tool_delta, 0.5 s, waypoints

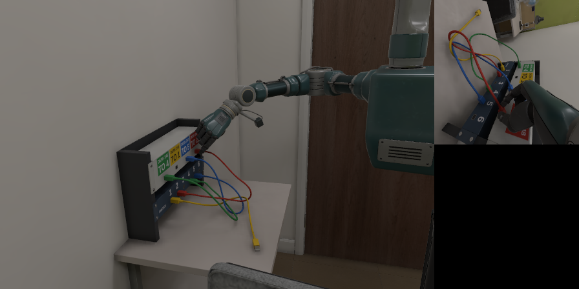R -66 335 1042, -62 75 21, -30 2 -95, 3, tips 19 33 124, 22 58 126, 6 45 63, -10 43 56, -22 42 51. Base. Camera 503, -1 30 95, 100 4 0

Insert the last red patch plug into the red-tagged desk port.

R508507463495500495511t497491500i494511499m500499504r500500503l500499503 B500500500
